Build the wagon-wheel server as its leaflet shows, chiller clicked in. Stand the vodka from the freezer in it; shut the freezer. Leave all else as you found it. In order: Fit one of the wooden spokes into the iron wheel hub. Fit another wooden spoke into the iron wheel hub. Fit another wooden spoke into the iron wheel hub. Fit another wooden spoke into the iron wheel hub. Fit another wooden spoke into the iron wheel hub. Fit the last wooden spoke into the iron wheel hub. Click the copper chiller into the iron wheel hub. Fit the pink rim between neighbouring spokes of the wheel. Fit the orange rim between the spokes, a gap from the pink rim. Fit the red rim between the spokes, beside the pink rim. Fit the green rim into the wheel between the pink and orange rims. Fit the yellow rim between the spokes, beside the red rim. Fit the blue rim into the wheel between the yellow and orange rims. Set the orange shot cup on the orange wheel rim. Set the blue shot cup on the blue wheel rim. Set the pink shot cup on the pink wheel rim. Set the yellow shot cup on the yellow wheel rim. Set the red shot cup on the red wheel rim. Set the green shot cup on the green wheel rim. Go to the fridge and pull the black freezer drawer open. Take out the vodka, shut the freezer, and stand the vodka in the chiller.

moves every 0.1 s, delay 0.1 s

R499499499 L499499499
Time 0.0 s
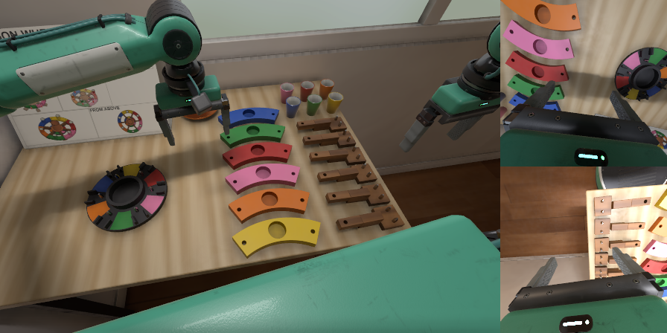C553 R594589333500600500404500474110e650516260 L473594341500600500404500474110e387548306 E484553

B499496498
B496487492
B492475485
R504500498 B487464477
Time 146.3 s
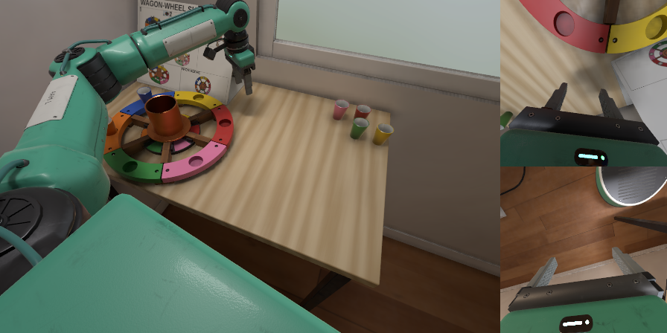C550 R638590230500600500415500553110e622517139 L500606421511599506454500589064e416562363 E532550

L562503495502500497500
L562503495501500497500e549502509
L562503495501500497500e551499507
L562503495502500497500
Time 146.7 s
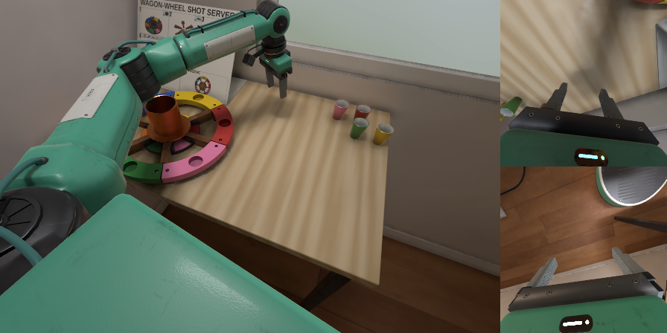C550 R638590230500600500415500553110e622517139 L528607419515599507453501589064e436564368 E532550

L562504495502500498500
L562503495502500498500
L562503495502500497500
L559503496502500497500
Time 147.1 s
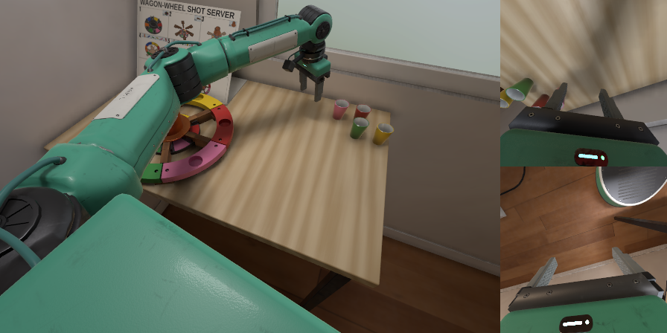C550 R637590230500600500415500553110e622517139 L555609417518598510454500589064e459564368 E532550

L554503496502500497500e556496488
L545502496
L531500498501500498500
L517500499
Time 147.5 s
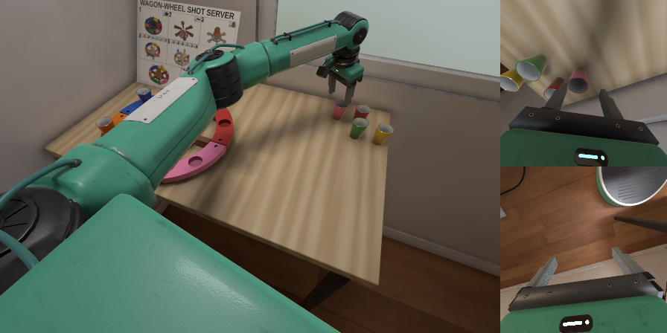C550 R637590230500600500415500553110e621517139 L577611415521597511454500589064e482563363 E532550

hold
hold
hold
hold
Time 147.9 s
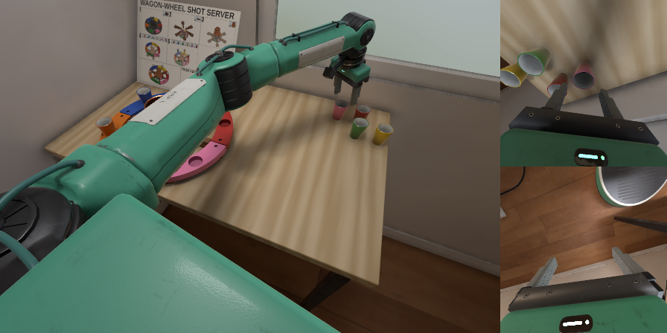C550 R637590230500600500415500553110e622517139 L580611415522597512454500589064e487563361 E532550

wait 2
L497500500
hold
L498499500
hold
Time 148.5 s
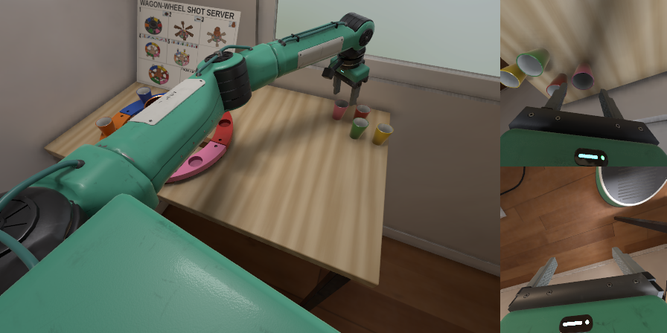C550 R637590230500600500415500553110e622517139 L580611415522597512453500589064e487563361 E532550

hold
L499506498
L499513498
L498517498
L499517499
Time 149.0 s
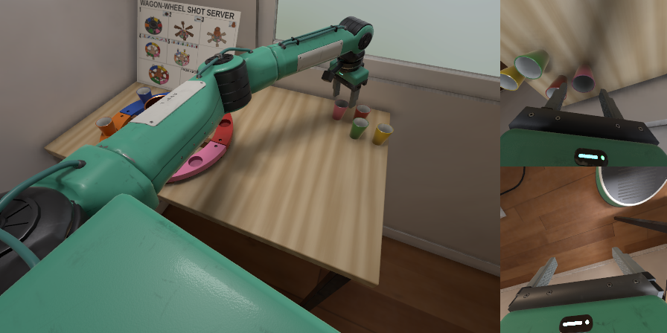C550 R637590230500600500415500553110e622517139 L580614415522597512454500589064e487565361 E532550

L498516499
L499512499500500500460
L499505500500500500460
L499501500500500500460
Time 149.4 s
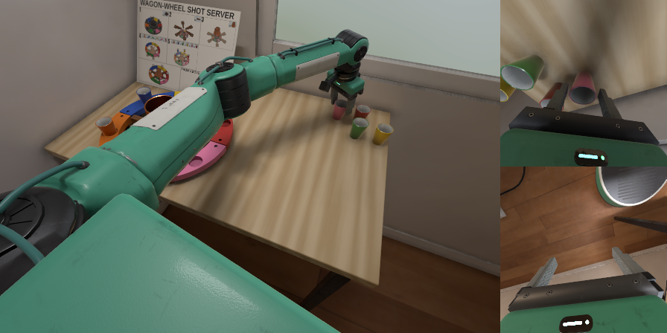C550 R637590230500600500415500553110e622517139 L580621414522597512454500589046e487569360 E532550

L498501500500499500490
L498499499500499500490
L495491498500500500490
L489482495
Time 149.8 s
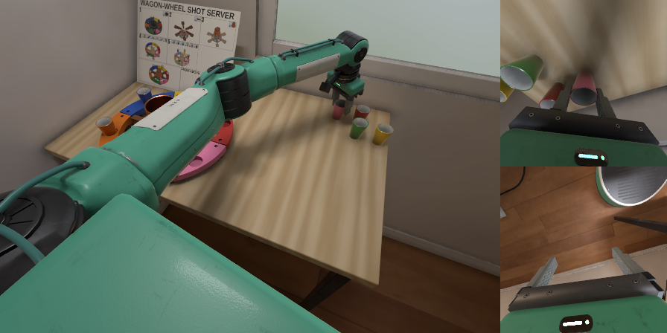C550 R637590230500600500415500553110e622517139 L580621414522597512453500588046e487569360 E532550

L475480488e465495512
L460485480e448497516
L450490476
L447493474
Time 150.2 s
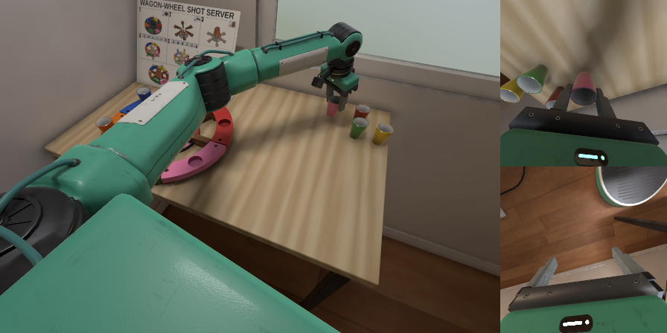C550 R637590230500600500415500553110e621517139 L570615410522597513453499588046e472567366 E532550

L446495473
L446495472
L446495472e442499497
L446495473e444497494
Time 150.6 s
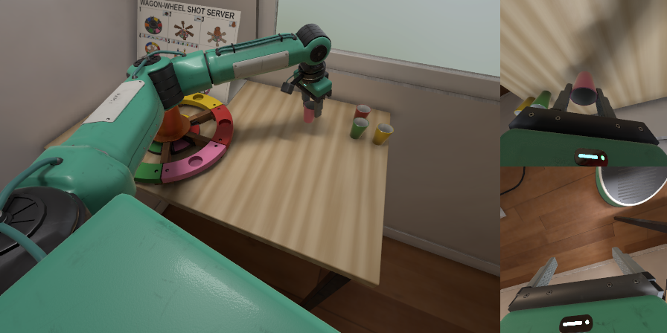C550 R637590230500600500415500553110e622517139 L548612398522597512453499588046e445569368 E532550

L446495473e447497491
L446495473e446498487
L447496473e447497484
L447496473e448495481
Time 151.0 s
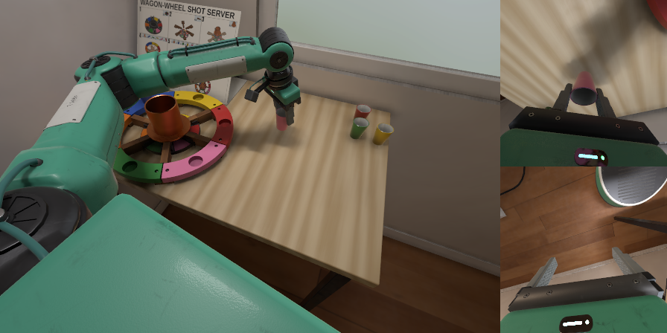C550 R638590230500600500415500553110e622517139 L525610387522597512453500588046e421567364 E532550

L446495473
L446495473
L447496473
L447497473
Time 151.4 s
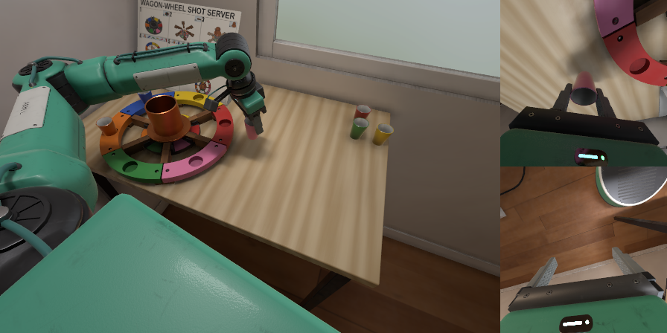C550 R638590230500600500415500553110e622517140 L502609376522597512453500588046e398565355 E532550

L447498473
L447500473
L451501475
L457501478
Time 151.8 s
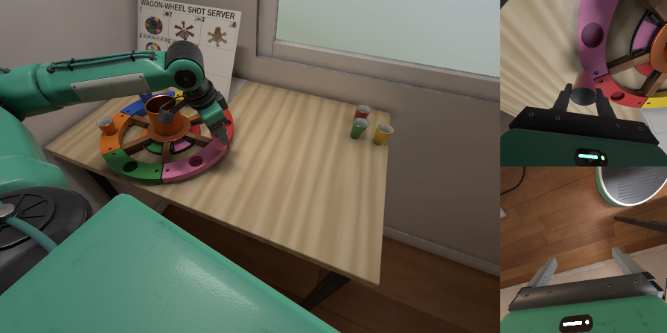C550 R638590230500600500415500553110e623517140 L479608365522597512453500588046e376560337 E532550

L468501484
L480501489
L490500495
hold
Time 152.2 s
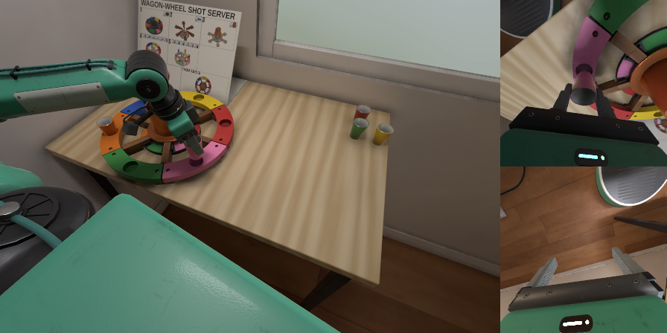C550 R638590230500600500415500553110e623517140 L465609358522597511453500588046e365554322 E532550

hold
L500499499501500500500
hold
hold
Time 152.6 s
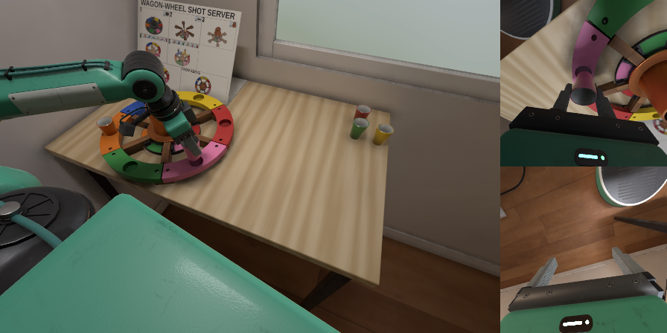C550 R638590230500600500415500553110e623517140 L464609358522597512453500588046e364554321 E532550

hold
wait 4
L501507498
L502515497
L501516498
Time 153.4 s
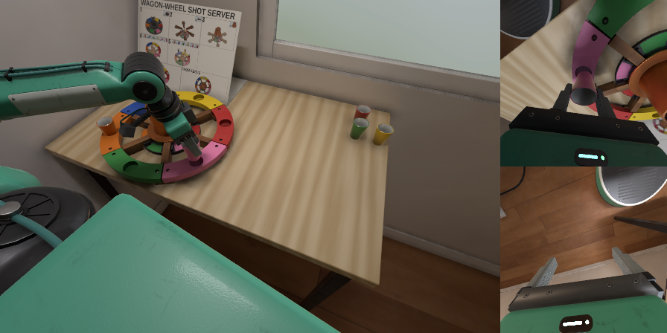C550 R638590230500600500415500553110e623517140 L465610358522597512453500588046e364554322 E532550

L500512499
L499509499
L499508499
L499505499
